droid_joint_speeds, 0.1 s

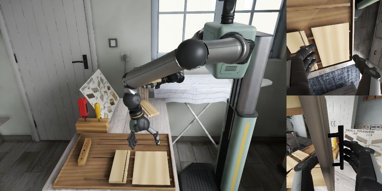R joints 43 50 -104 126 60 -23 118, 513 -60 260, 88 48 -4, 48 -87 6, 47, tips 0 -34 145, 23 30 146, 0 31 146, -23 31 147. L joints 103 48 -130 91 -70 17 117, 481 374 138, -23 1 -97, -95 21 23, 100, tips 0 60 145, 23 -58 147, 0 -58 147, -23 -58 147. Torso joints 824. Base. Camera 453 1106 725, 4 -91 -42, -100 -4 -2

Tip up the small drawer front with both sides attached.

[-0.20, -0.19, 0.06, -0.05, 0.38, -0.11, 0.26, 0.74, 0.000, 0.000, 0.000, 0.000, 0.000, 0.000, 0.000, 0.000, 0.000, 0.000, 0.000, 0.000, -0.24, -0.11, -0.04, -0.49, 0.01, 0.13, 0.26, 0.20, 0.000, 0.000, 0.000, 0.000, 0.000, 0.000, 0.000, 0.000, 0.000, 0.000, 0.000, 0.000, -0.003, 0.000, 0.000, 0.00]
